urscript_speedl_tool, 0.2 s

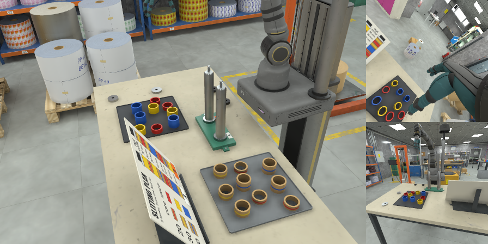R -100 367 1187, 0 100 0, -94 0 -35, 81, tips 13 -10 103, 18 89 104, 3 90 105. Base. Camera 1646, -3 59 81, 100 5 0

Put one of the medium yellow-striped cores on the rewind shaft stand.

speedl(in_tool([0.004, 0.004, 0.001, 0.00, 0.00, 0.00]), a=5)
rq_move(0)
set_thumb([0.000, 0.000, 0.000])
set_index([0.000, 0.000, 0.000])
set_middle([0.000, 0.000, 0.000])
set_base([0.212, 0.120, 0.00])
